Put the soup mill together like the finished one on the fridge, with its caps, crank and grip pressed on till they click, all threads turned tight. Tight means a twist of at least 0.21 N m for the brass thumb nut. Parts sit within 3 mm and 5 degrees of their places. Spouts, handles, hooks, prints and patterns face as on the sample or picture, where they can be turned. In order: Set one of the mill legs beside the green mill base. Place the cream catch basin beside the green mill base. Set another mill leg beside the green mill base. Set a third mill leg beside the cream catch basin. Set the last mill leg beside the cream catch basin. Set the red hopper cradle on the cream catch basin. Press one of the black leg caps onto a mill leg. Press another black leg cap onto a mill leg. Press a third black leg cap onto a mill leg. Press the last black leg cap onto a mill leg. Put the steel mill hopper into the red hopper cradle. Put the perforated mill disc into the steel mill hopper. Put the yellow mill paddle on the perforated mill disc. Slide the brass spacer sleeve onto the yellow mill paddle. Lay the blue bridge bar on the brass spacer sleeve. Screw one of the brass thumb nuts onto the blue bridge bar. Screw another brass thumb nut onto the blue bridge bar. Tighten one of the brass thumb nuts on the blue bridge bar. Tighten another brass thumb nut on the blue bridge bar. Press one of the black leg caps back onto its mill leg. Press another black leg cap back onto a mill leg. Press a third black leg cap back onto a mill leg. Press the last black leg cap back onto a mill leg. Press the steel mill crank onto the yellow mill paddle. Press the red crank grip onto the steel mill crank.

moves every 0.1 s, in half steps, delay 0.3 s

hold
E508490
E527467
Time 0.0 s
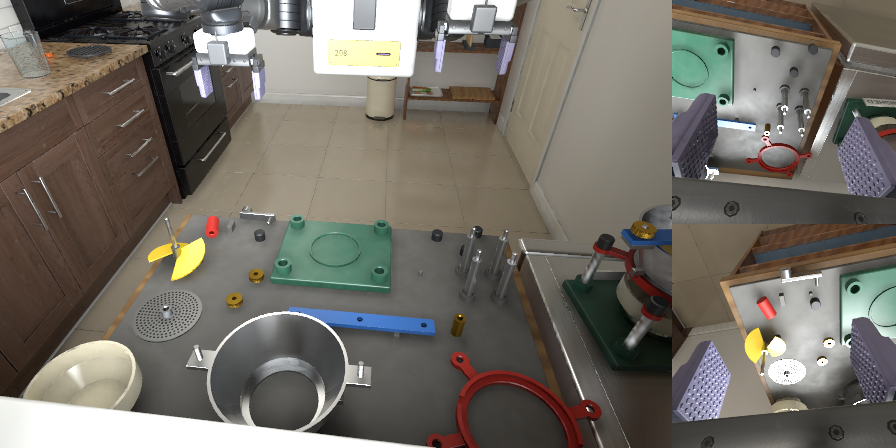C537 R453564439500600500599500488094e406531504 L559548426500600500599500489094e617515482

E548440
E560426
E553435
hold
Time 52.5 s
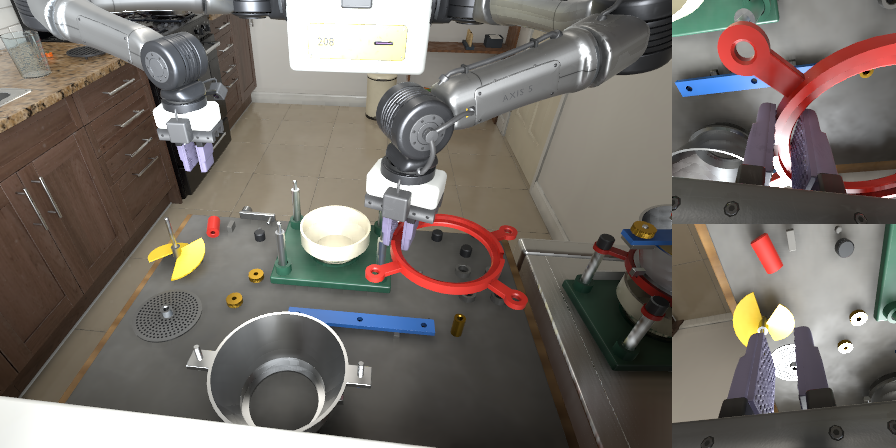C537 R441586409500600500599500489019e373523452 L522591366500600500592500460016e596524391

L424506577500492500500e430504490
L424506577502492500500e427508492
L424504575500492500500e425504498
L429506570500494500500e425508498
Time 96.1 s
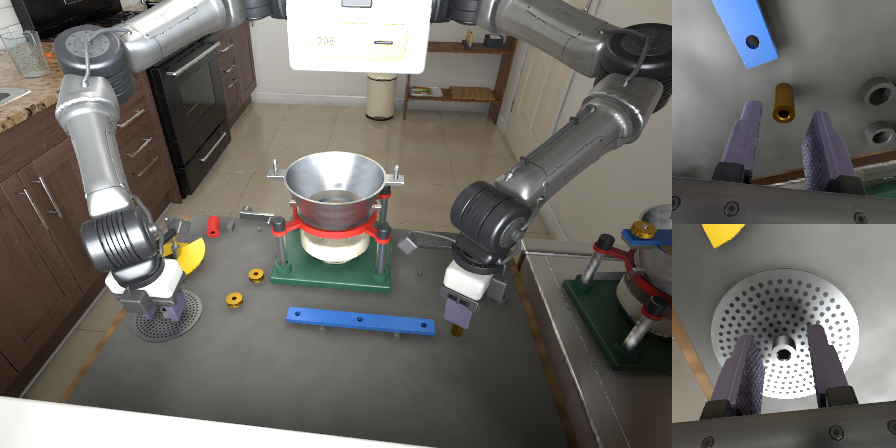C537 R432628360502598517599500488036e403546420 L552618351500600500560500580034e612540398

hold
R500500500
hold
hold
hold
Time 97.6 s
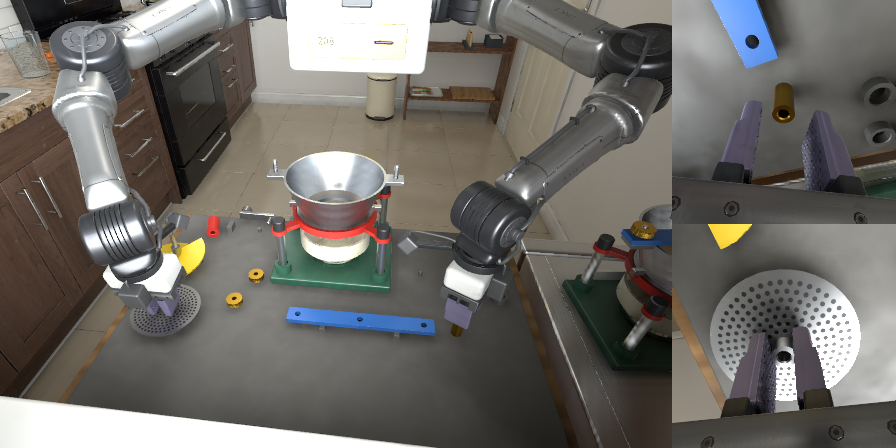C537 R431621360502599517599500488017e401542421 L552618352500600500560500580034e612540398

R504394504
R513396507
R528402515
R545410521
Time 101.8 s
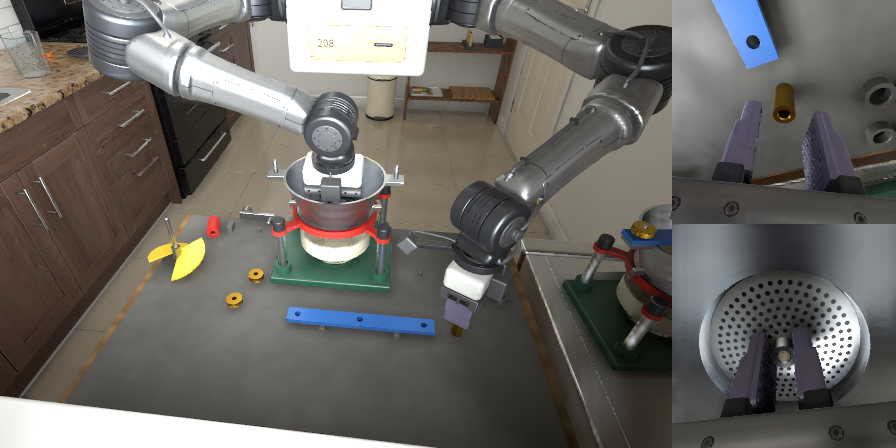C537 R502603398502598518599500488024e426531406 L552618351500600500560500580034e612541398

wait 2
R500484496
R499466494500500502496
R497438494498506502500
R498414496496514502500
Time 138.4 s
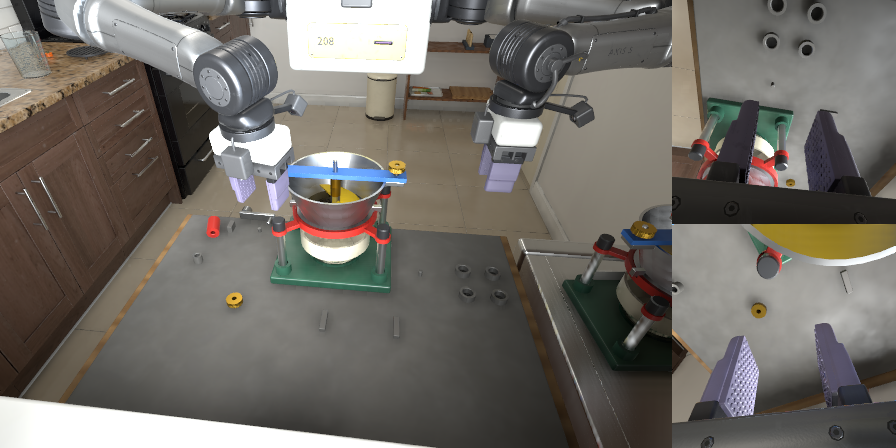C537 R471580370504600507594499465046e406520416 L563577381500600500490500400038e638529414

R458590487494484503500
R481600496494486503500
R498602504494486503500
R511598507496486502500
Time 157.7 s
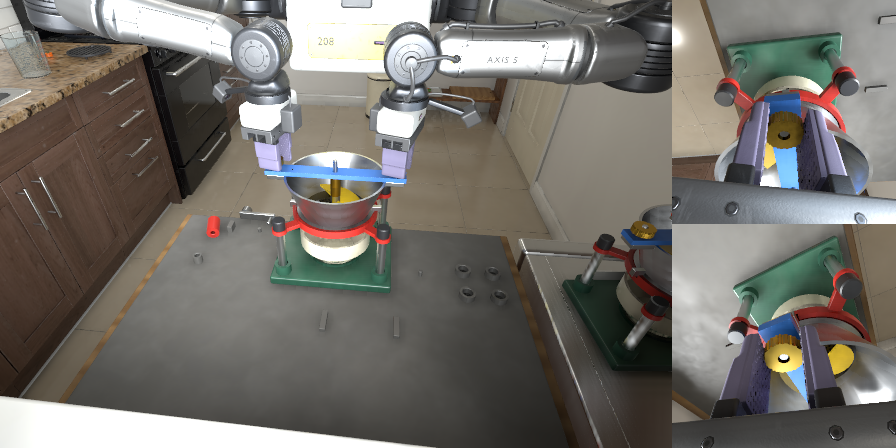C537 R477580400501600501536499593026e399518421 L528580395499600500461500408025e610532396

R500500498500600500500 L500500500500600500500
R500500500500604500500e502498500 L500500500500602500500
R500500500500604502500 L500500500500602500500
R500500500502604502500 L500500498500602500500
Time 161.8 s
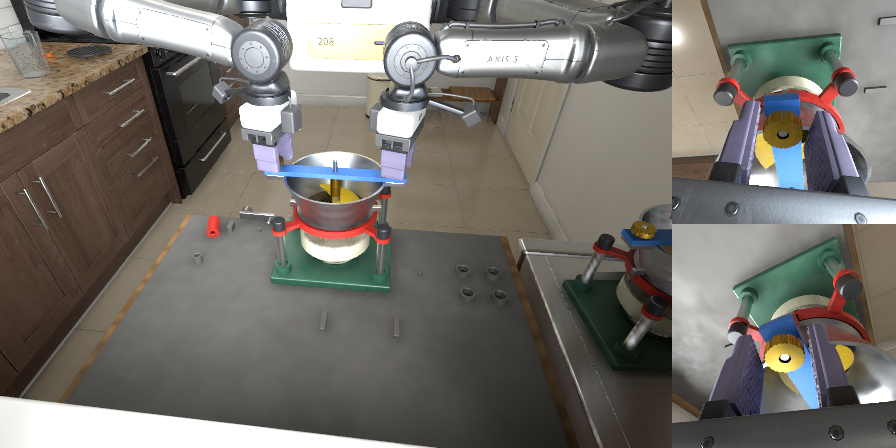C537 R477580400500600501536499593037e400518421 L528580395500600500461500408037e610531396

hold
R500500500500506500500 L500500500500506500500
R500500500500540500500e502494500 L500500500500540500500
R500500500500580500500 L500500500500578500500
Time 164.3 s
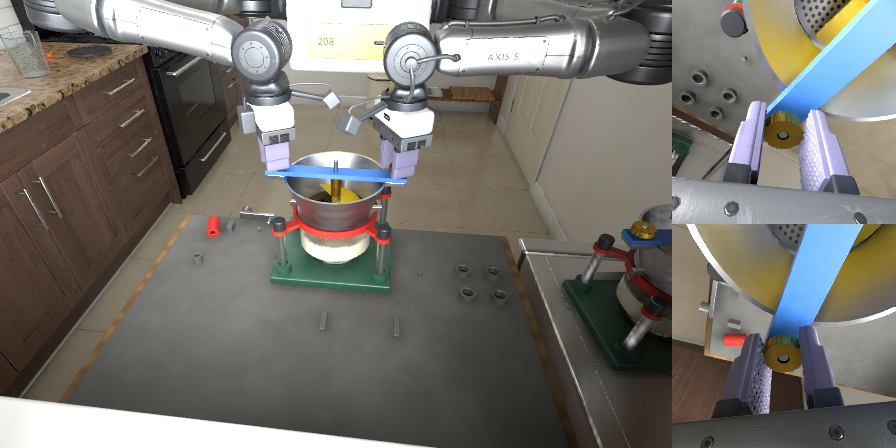C537 R477580400500600501538500408034e400518421 L528580395500600500462500592036e610529396

R500500500500460500500e500494500 L500500500500460500500
R500500500500420498500 L500500500500420500500e502494500
R500500500500400498500 L500500500500402500500
R500500498500396500500e498496500 L500500500500398500500
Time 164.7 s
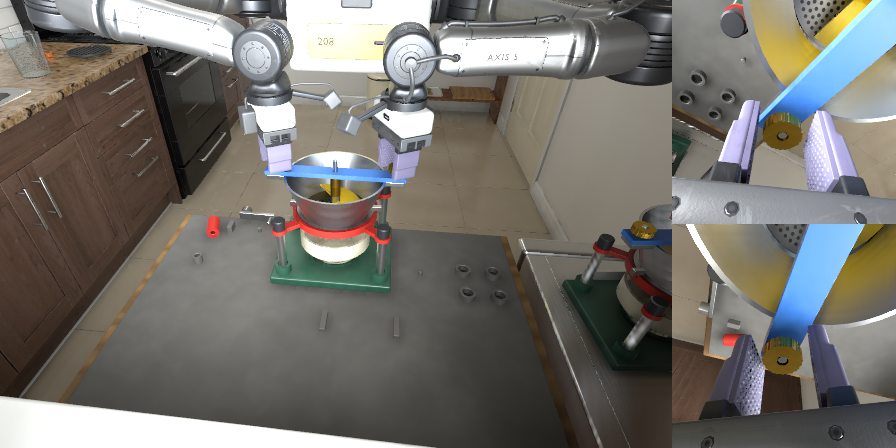C537 R477580400500600501543501410037e400517421 L528580395499600500456499590037e610529396

R500500500500396500500 L500500500500396500500
R500500500500396498500 L500500500502396500500
R500500500500396498500 L500500500502398500500
R498500500498396498500e502498500 L500500500500398500500
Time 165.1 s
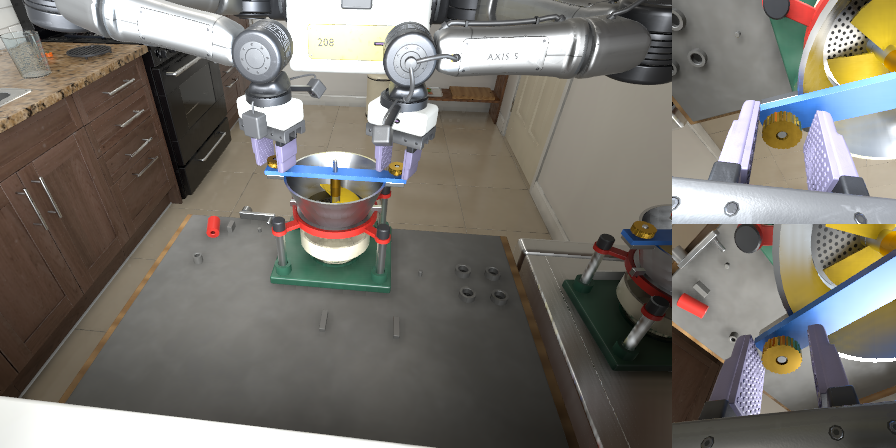C537 R477580400500600501593500463037e400517421 L528580395499600500407499537037e610529396

R500500500498396498500 L500500500500396500500
R500500500500396500500 L500500500500396500500
R500502500500396500500 L500502500502398500500
R500500500500400498500e500496500 L500500500502402500500e500500498
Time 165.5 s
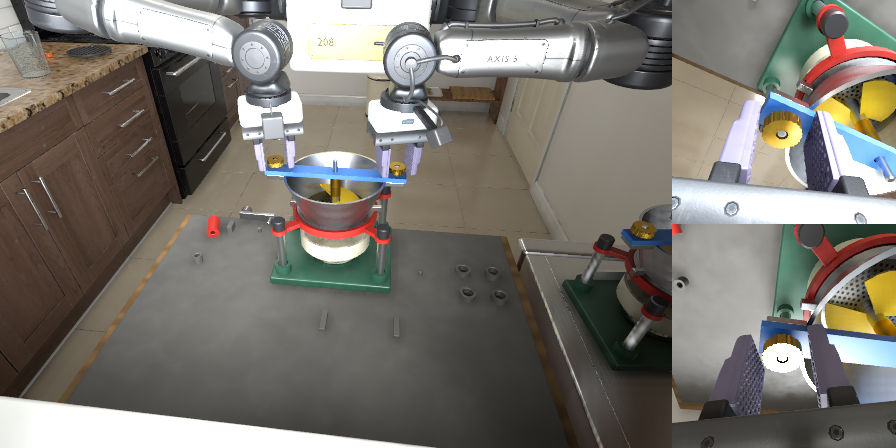C537 R477580400501600501592499540037e399517421 L528580395499600500408499461037e610531396

R500500500500434500500 L500500500500436500500
R500498500500476500500 L500498500500476500500
hold
R500500500500500500463 L500500500500500500463
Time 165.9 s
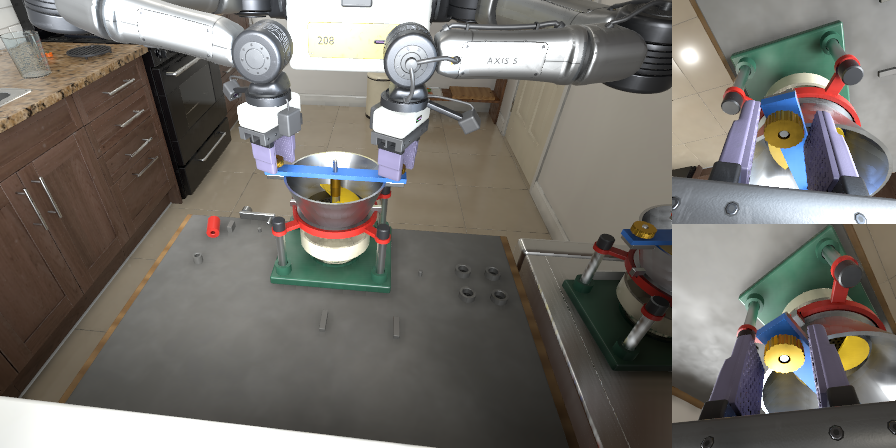C537 R477580400500600501541499591037e400517421 L528580395499600500457500410037e610531396

hold
hold
hold
hold
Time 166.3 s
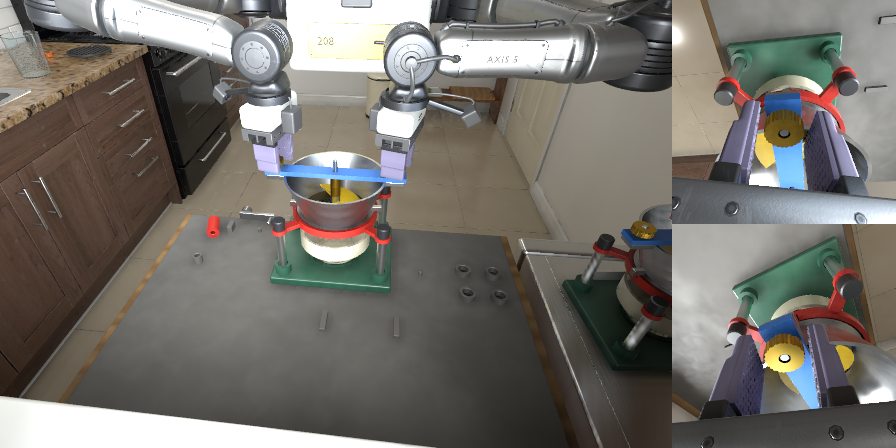C537 R477580400500600501536499593037e400517421 L528580395499600500462500408037e610531396

hold
hold
hold
R500500500500506500500 L500500500500506500500
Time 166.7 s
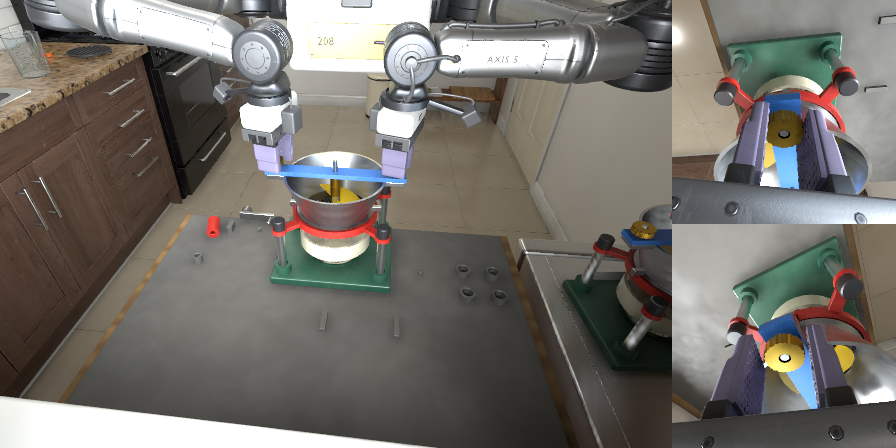C537 R477580400500600501536499593026e400517421 L528580395499600500462500408025e610531396

R500500500500540500500 L500500500500540500500
R500500500500580500500 L500500500500578500500
R500500500500600502500 L500500500500598500500
R500500500500604502500e500494500 L498500500498604500500
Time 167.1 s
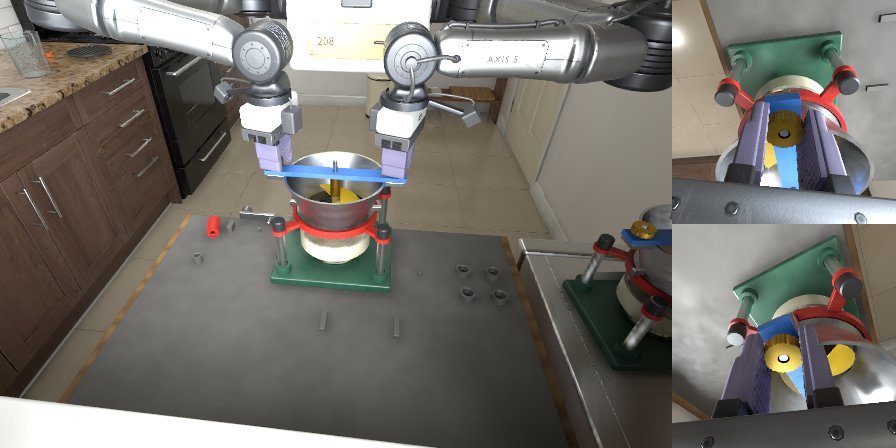C537 R477580400500600501548499588025e400518421 L528580395499600500450500413025e610531396

R500500500500604502500 L498500500498604500500
R502500500500604502500 L498500500498602500500e496488498
R502500500500604500500 L498500500498602500500
R502500500500604500500 L498500500500604500500
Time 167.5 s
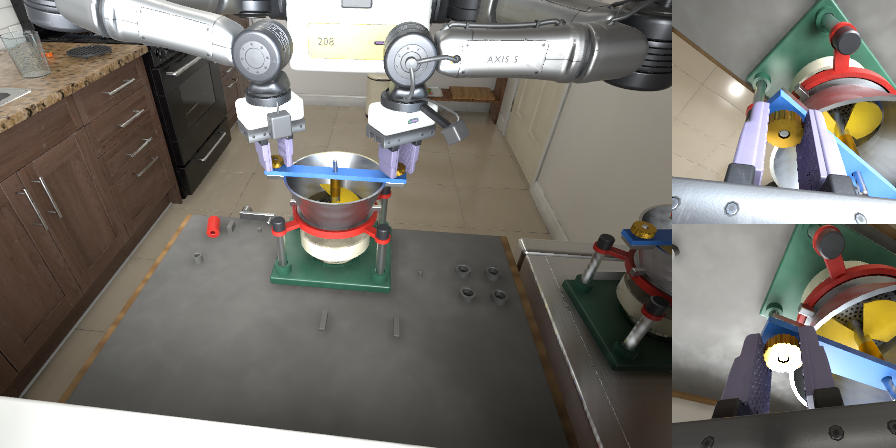C537 R477580400500600501595500530025e400517421 L528580395500600500404500472025e610531396

R502500500500604502500e502498498 L496500500500604500500
R504500500500604502500 L496500500500604502500
R504500500500604500500e506496497 L496500500500604502500
R504500500502600500500 L496500500500600502500
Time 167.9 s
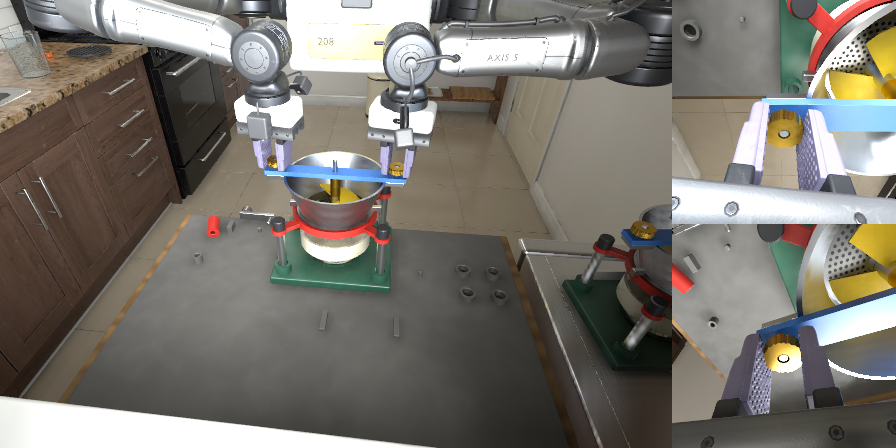C537 R477580400500600501588500453025e399518421 L528580395500600500412500547025e610529396

R506500499502564500500 L496500500500564502500
R506500499500524500500 L496500500500524502500
hold
hold
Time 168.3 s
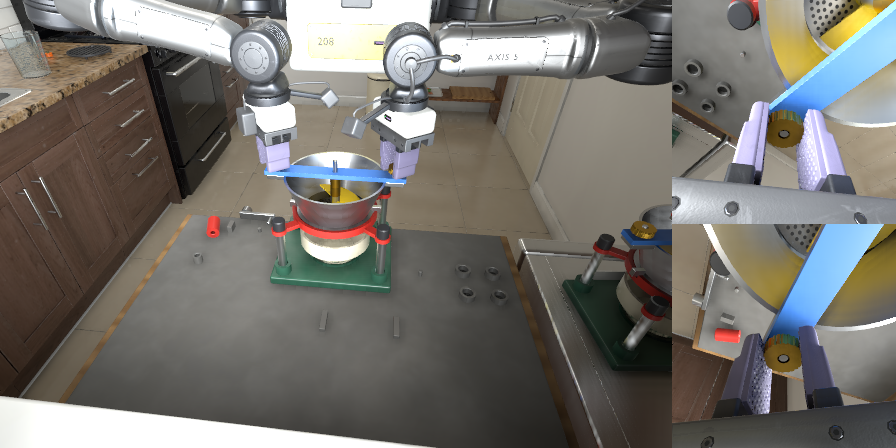C537 R477580400500600501540501408025e399517421 L528580394500600500460500592025e610529396

R506500499502498500512 L494500503500498502512
hold
hold
hold
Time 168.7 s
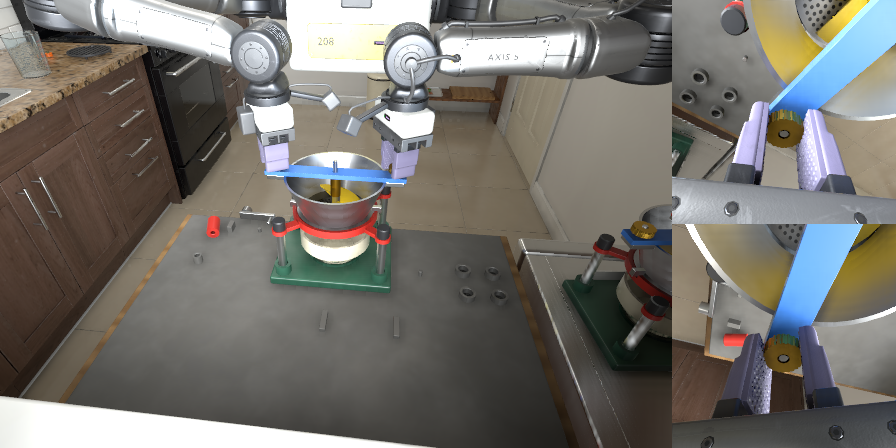C537 R477580400500600501538501407025e399517421 L528580395500600500462500592025e610529396

hold
R500500500500500500500 L502500498500500500500
R498500500500496500500 L500500500500496500500
R498500500500460500500 L500500500500460500500
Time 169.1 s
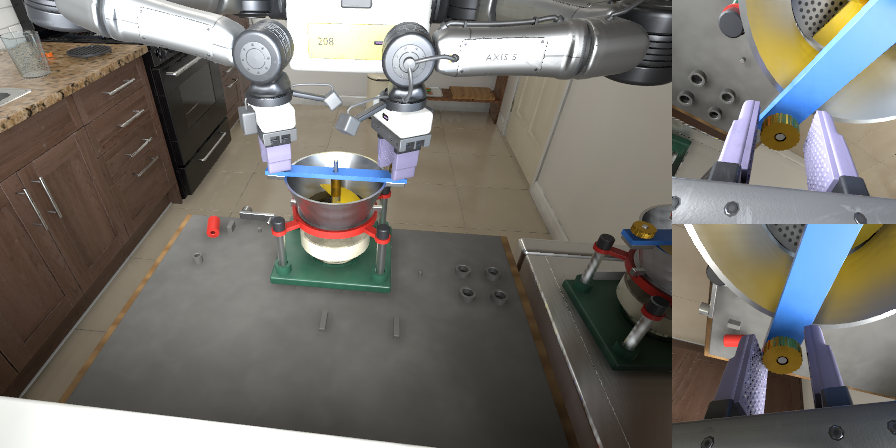C537 R477580400500600501539501408037e400517420 L528580395500600500461500592037e609529395

R500500500500420498500e500498500 L500500500500420500500e500498498
R500500500500400498500 L500500500500402500500
R500500500500396498500 L500500500500398500500
R500500502500396500500e498496500 L500502500500396500500
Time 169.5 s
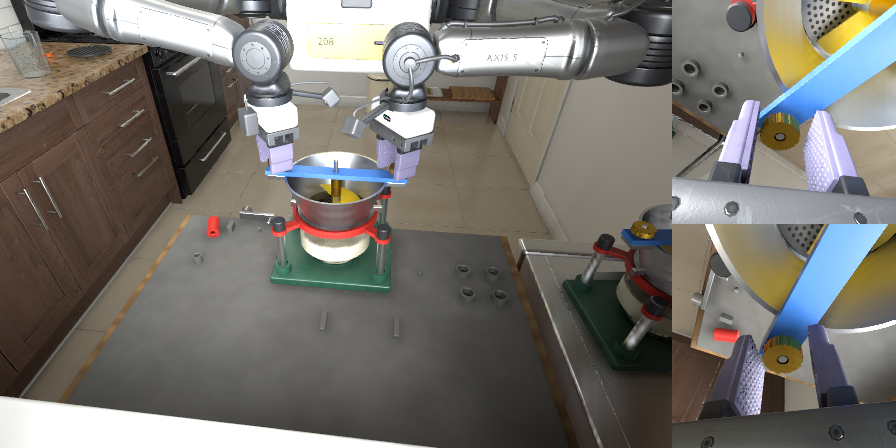C537 R477580400500600501564501423037e400517421 L528580395500600500436500576037e610529395

R500500500498396500500 L500500500500396500500
R500500500498396498500 L500500500500398500500e500502500
R500500500500394498500 L500500500502396500500
R500500500500396500500 L500500500502396500500
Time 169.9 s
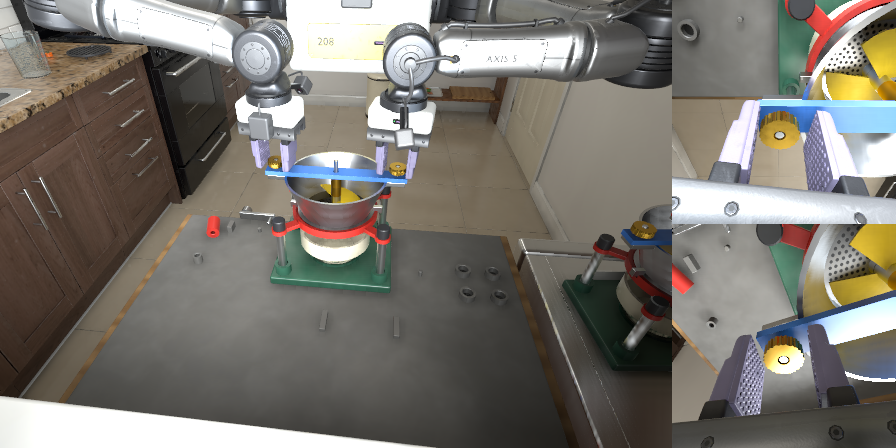C537 R477580400500600501600500492037e400517421 L528580395499600500400499509037e610531396

R500500500500396500500 L500502500500396500500e500504500
R500498500500396498500 L500500500500398500500
R500498500500400498500e502498500 L500500500500402500500
R500500500500434500500 L500500500500436500500
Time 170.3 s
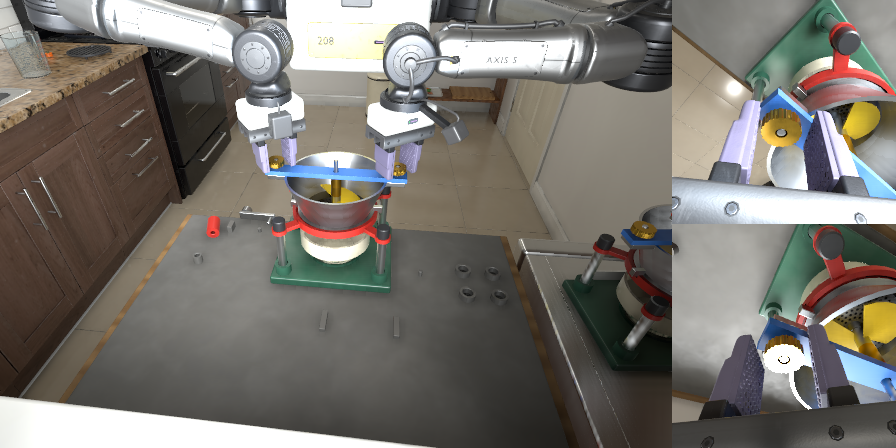C537 R477580400500600501576499565037e400518421 L528580395499600500423500436037e610531396

L500500500500476500500
hold
R500500500500500500463 L500500500500500500463
hold
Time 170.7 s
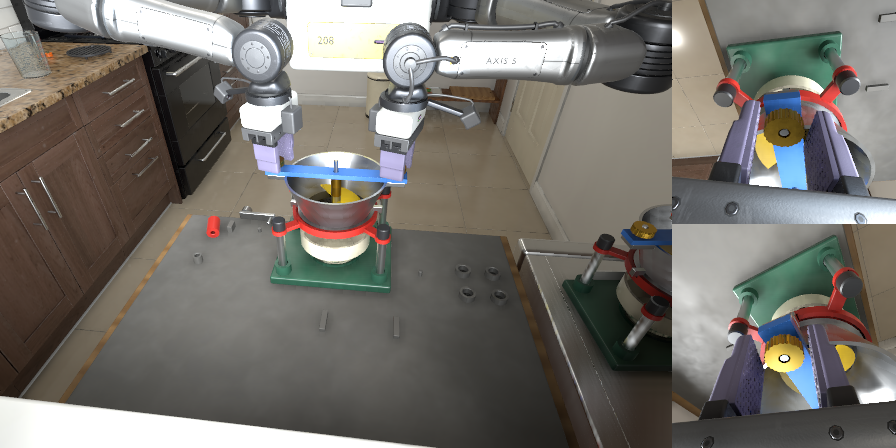C537 R477580400500600501536499593037e400518421 L528580395499600500462500408037e610532396

hold
hold
hold
hold
hold
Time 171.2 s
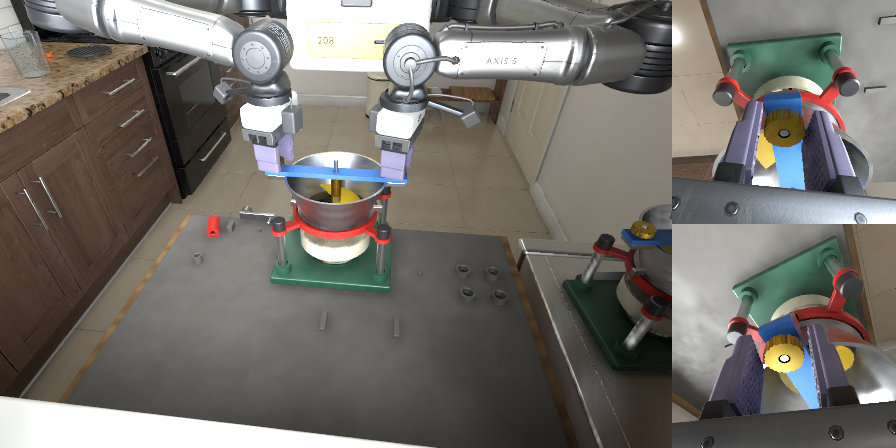C537 R477580400500600501536499593033e400518421 L528580395499600500462500408025e610532396

hold
R500500500500506500500 L500500500500506500500
R500500500500540500500 L498500500500540500500
R500500500500580500500 L498500500500580500500
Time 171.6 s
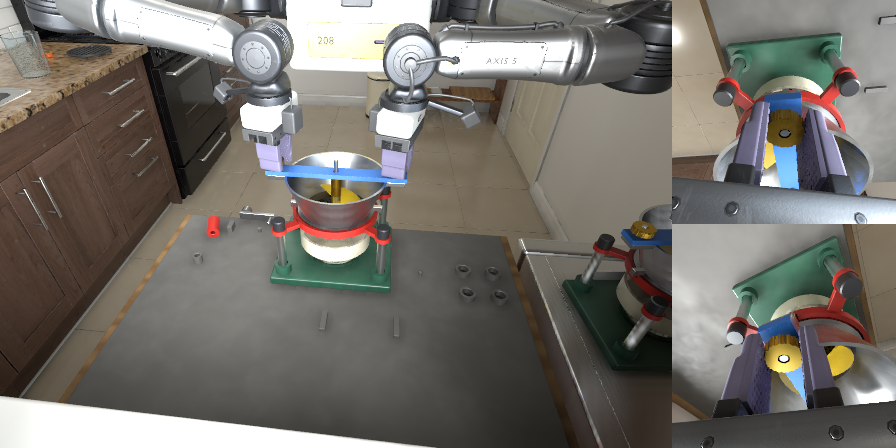C537 R477580400500600501536499593025e400518421 L528580395499600500462500408025e610532396

R500500500500600502500e500494500 L498500500500600500500
R500500500500604502500 L498500500500604500500e498490498
R502500500500604502500 L498500500500602500500
R502500500500604502500 L498500500500604500500
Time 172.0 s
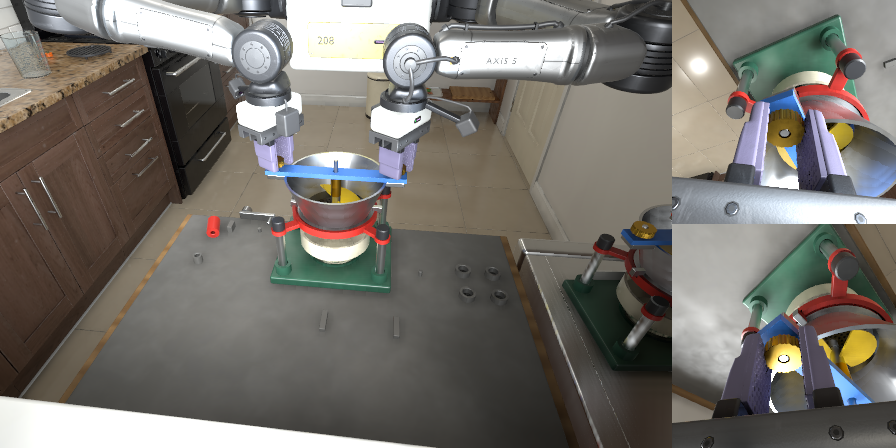C537 R477580400500600501577499564025e400518421 L528580395500600500422500437025e610532396

R502500500500604500500e500498500 L496500500500604500500
R502500500500604500500 L494500501500604500500
R504500500500604500500 L494500501498604500500e498492498
R504500500500604502500 L494500501498604502500
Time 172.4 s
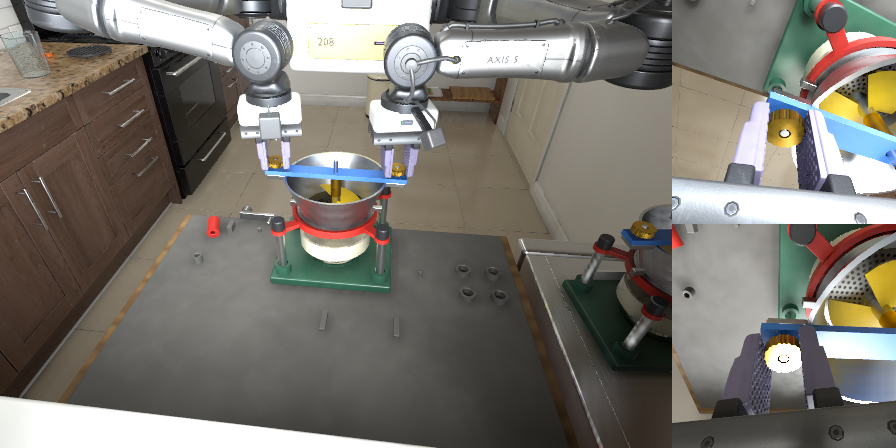C537 R477580400500600501600500491025e399518421 L528580395500600500400500510025e610530396

R506500499500606502500 L494500501500606502500
R506500499502600500500 L492500501500600502500
R508500499500564500500 L492500503500566502500
R508500499500524500500 L492500503500526502500
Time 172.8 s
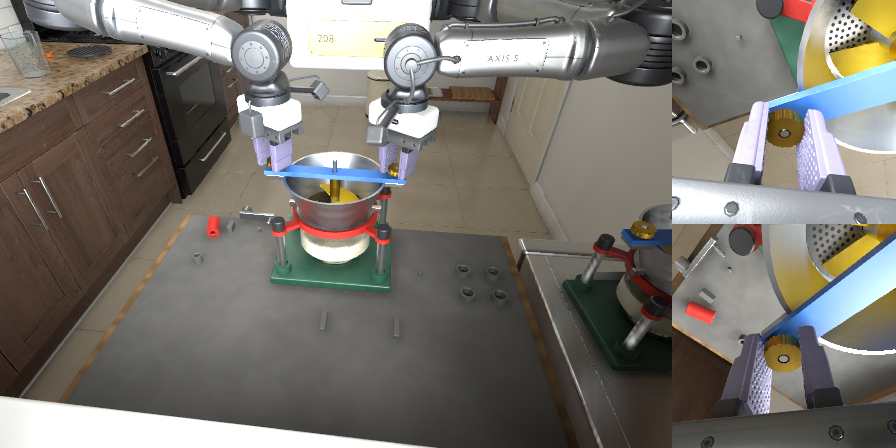C537 R477580400500600501563501423025e399517421 L528581394500600500436500577025e610529396

hold
hold
R508500499500498498512 L492500503500500502512
hold
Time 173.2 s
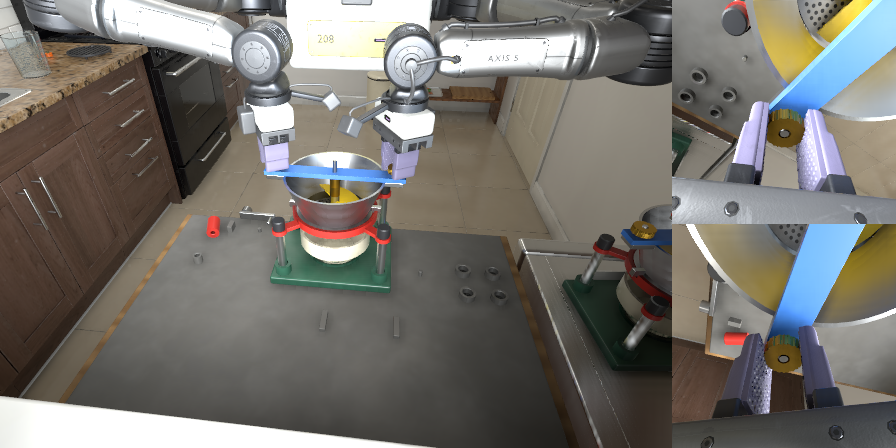C537 R476580400499600501538501407025e399518421 L528581395501600500461500592025e610529396

hold
hold
hold
hold
R498500500500494500500 L500500500500496500500
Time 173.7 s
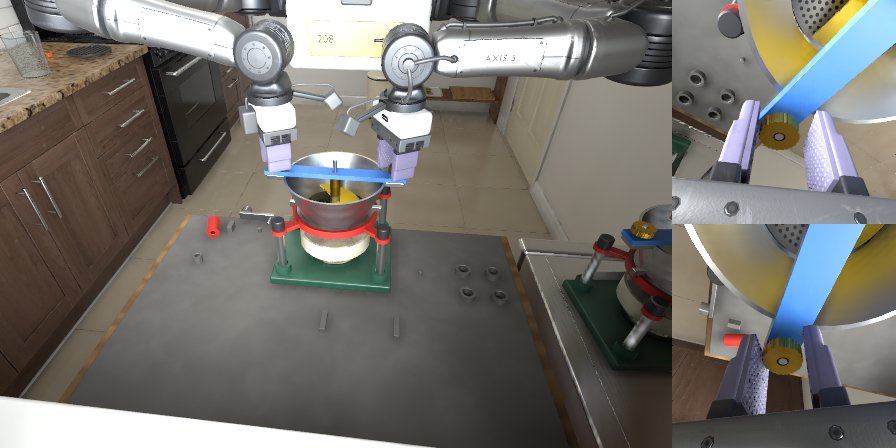C537 R478580400500600501538501408037e400518420 L527581395500600500461500592037e609529395

R500500500500460500500 L500500500500462500500
R500500500500420498500 L500500500500420500500
R500500500500400498500 L500500500500400500500
R498500500500396500500e500496500 L500500500500398500500
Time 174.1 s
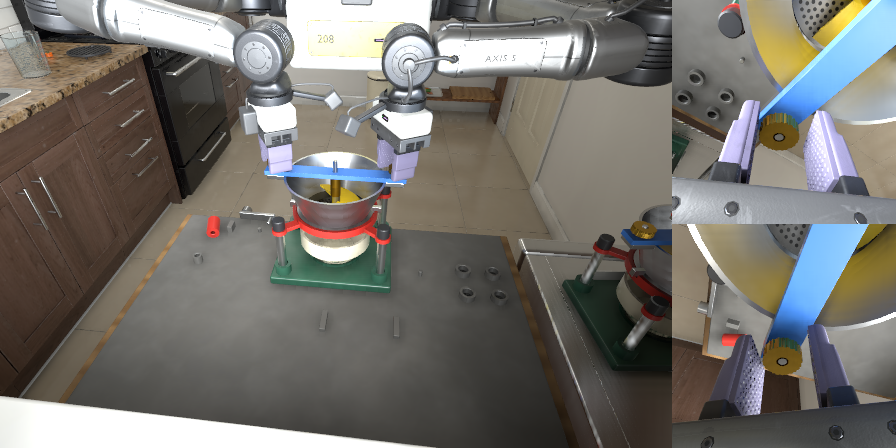C537 R477580400500600501550501413037e400518420 L527580395500600500450499587037e609530395

R500500500500396500500 L500500500500398500500
R500500500500396498500 L500500500500398500500
R500500500500396498500e500498500 L500500500502396500500e502502500
R500500502500396500500 L500500500502396500500
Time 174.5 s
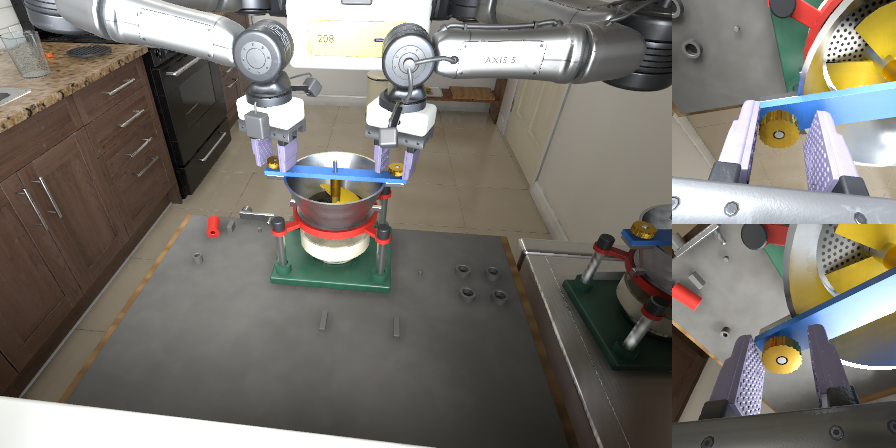C537 R477580400500600501596500473037e400518420 L527580395499600500404499528037e609531396

R502500500500396500500 L500500500500398500500
R500500500500396498500 L500500500500398500500
R498500500500396498500e498496502 L500500500500398500500
R500500500498400500500 L500500500500400500500e500500500
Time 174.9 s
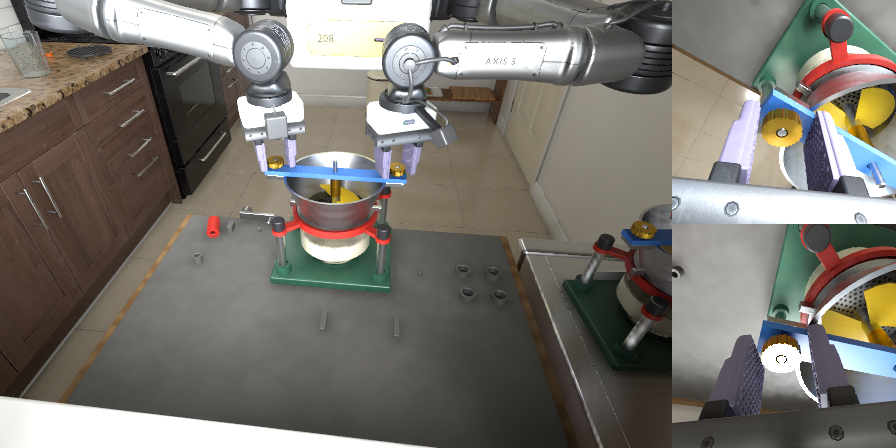C537 R478580400500600501587499550037e400518420 L527580395499600500412499452037e610533396

R502500500498436500500 L500498500500436500500
R500500500500476500500 L500498498500476500500
hold
R500500500500502500463 L498500502500500500463
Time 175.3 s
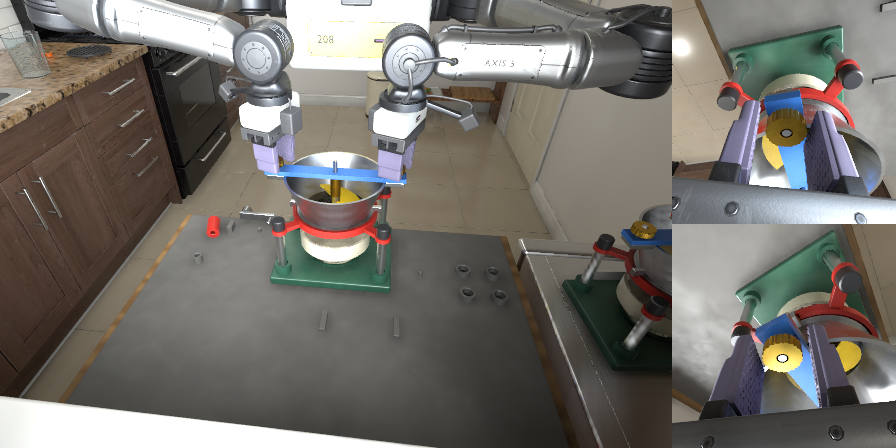C537 R478580400500600500538500593037e400517420 L528580395499600499460499408037e610533396

L500500500
hold
hold
hold
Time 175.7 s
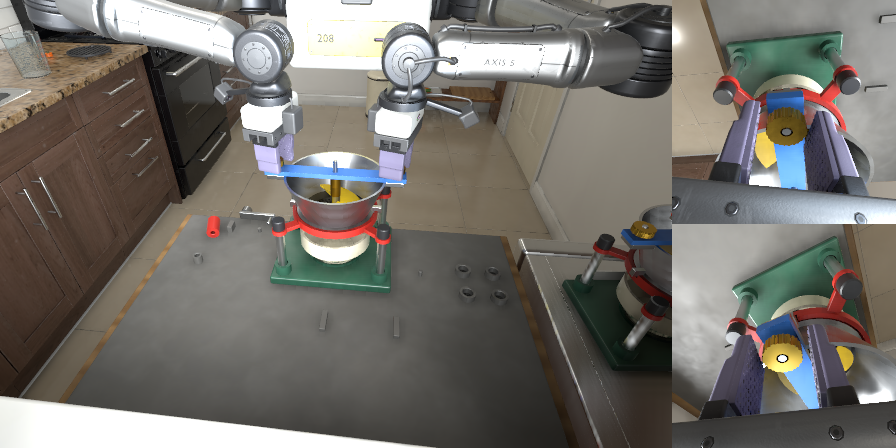C537 R477580400500600501536499593037e400517420 L527580395499600500462499408032e609533396

hold
R500500500500504500500 L500500502500506500500
R500500500500538500500 L500500502500540500500
R500500500500580500500 L500500500500580500500
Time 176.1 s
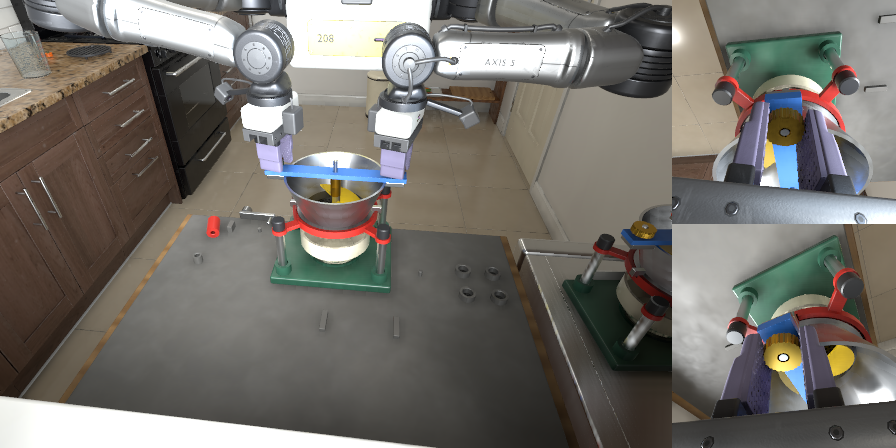C537 R477580400500600501537499593025e400517420 L527580395499600500462499408025e609533396

R500500500500600500500 L500500500500598500500
R500500500502604500500e502498500 L498500500500602500500
R502500502502604502500 L498500500500604500500
R504500502502604502500 L496500500500604500500
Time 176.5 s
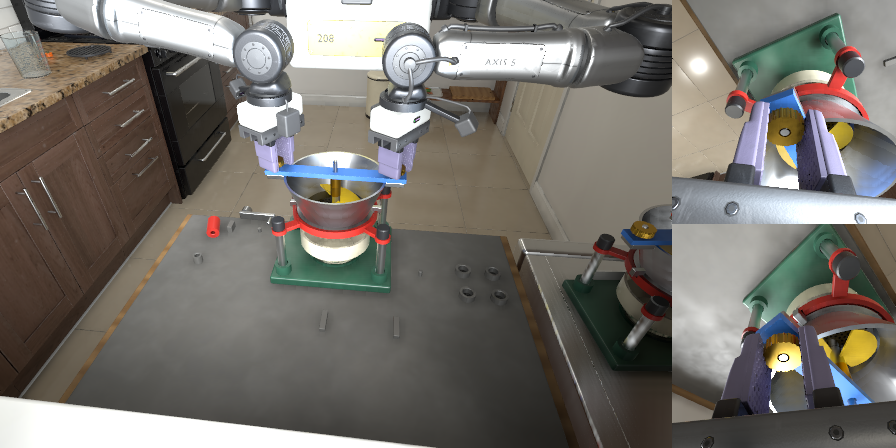C537 R477580400500600501577499564025e400518421 L528580395499600500422499437025e610533396

R504500500500604500500 L496500502500604500500
R504500500500604500500e502498498 L494500503498604500500e493488495
R506500499500604500500 L492500501498604500500
R508500501500604500500 L492500501500604502500
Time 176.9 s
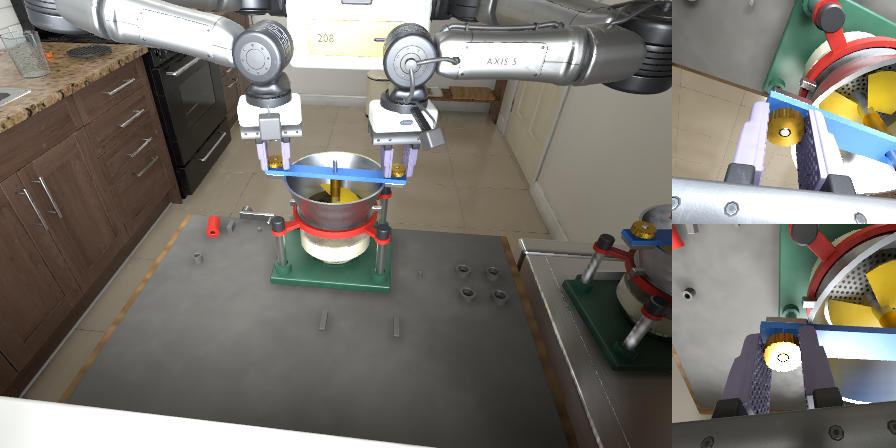C537 R477580400500600501600500491025e399518421 L528580395500600500401500510025e610532396

R508500501500604500500 L490500503500604502500
R510500499500600500500e506498495 L488500503500600502500
R510500499500564500500 L488500503500566502500
R512500501500524500500 L488500503500526504500
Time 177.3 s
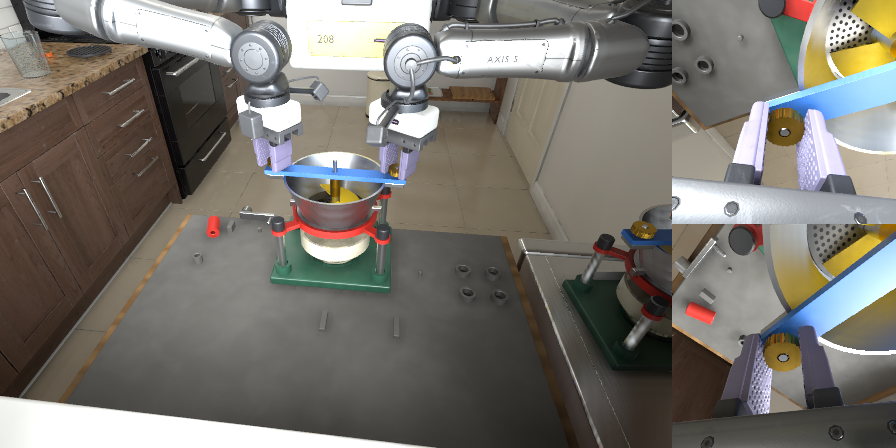C537 R476581400500600501563501423025e399519421 L529581394501600500436501577025e610530396

R512500501500504498500
hold
R512500499500498498512 L486500504500500504512
R512500499
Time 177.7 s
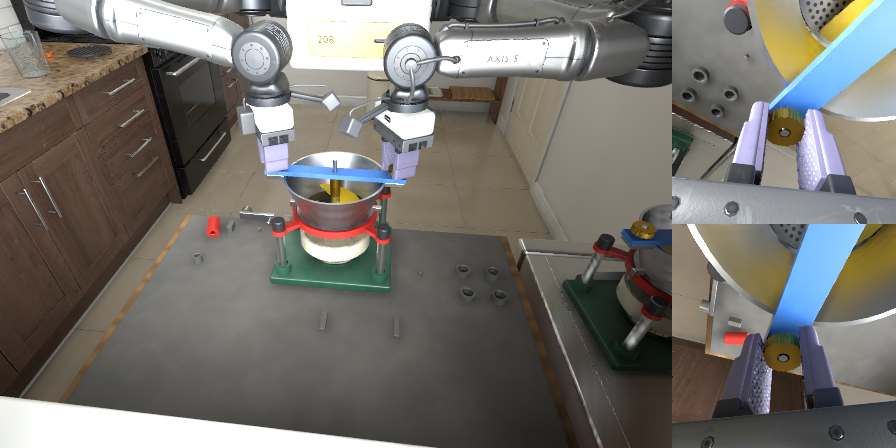C537 R476581400499600501538501407025e399518421 L529581394501600500461501592025e610530396

hold
hold
hold
hold
R500500500500494498500 L502500500500494500500
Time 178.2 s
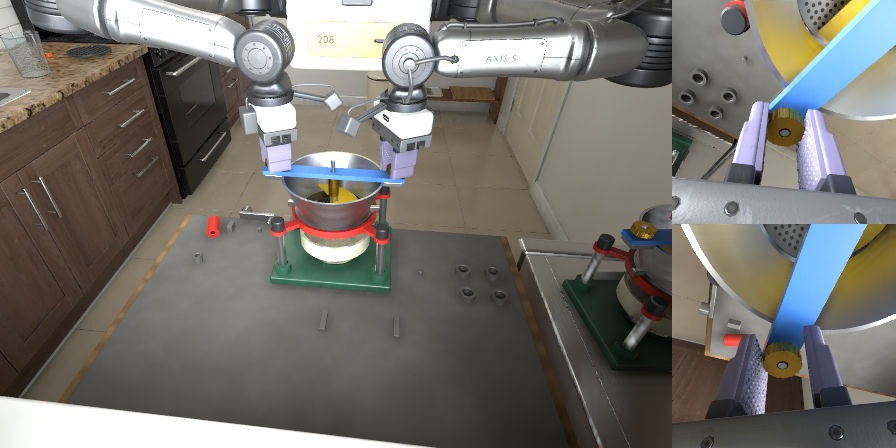C537 R478581400500600501538501408037e400518420 L528580395500600500461500592028e609530395

R500500500500460498500 L502500500500460500500
R498500500500420500500 L500500500500422500500e500498500
R500500500500400500500 L500500500502402500500
R500500500500396498500 L500500500500396500500
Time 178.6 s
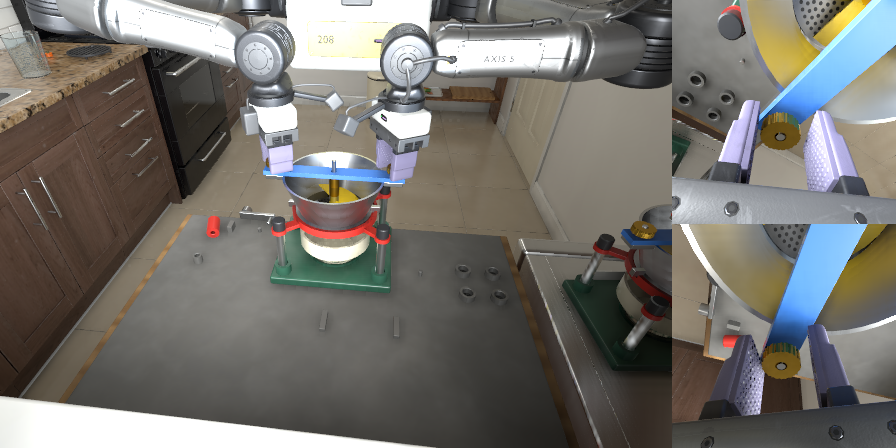C537 R478581400500600501544500410037e400518420 L527580395500600500456500590037e609530395

R500500500500396498500e502496500 L500500500500396500500
R500500500500396500500 L498500500500398500500
R500498500500396500500 L500500500500396500500
R502500500500396498500 L500500500500396500500
